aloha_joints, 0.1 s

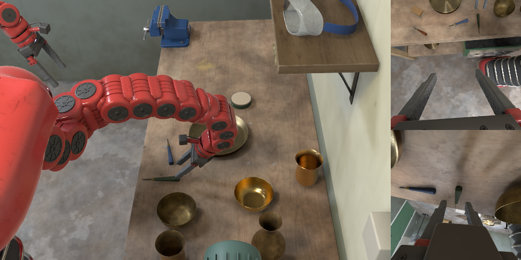R joints 22 32 28 -11 10 -28 11, 415 -433 944, 13 60 -79, -99 5 -12, 38. L joints 39 28 -36 11 18 -39 131, 594 -74 1214, -2 -39 -92, -100 4 1, 80. Torso joints 822. Camera -512 -567 2062, 70 5 -71, 0 -100 -7
[0.688, 0.496, -0.635, 0.186, 0.306, -0.688, 2.279, 1.00, 0.388, 0.567, 0.485, -0.196, 0.173, -0.486, 0.188, 0.48, 0.822]

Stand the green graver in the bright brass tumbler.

[0.687, 0.496, -0.634, 0.186, 0.307, -0.688, 2.278, 1.00, 0.381, 0.554, 0.466, -0.190, 0.194, -0.486, 0.226, 0.48, 0.822]
